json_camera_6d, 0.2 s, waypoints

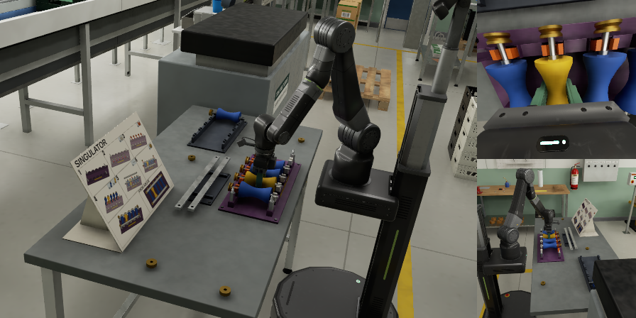R 78 90 1798, -9 89 45, 27 -41 87, 34. Base. Camera 916, 9 -89 -44
{"arm": {"position": [0.078, 0.090, 1.798], "rotation": [-0.958, -0.201, 0.206, 0.273, -0.410, 0.870], "gripper": 0.034}, "base": [0.000, 0.000, 0.000]}

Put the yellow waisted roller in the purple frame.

{"arm": {"position": [0.077, 0.093, 1.800], "rotation": [-0.958, -0.202, 0.206, 0.273, -0.409, 0.871], "gripper": 0.000}, "base": [0.000, 0.000, 0.000]}
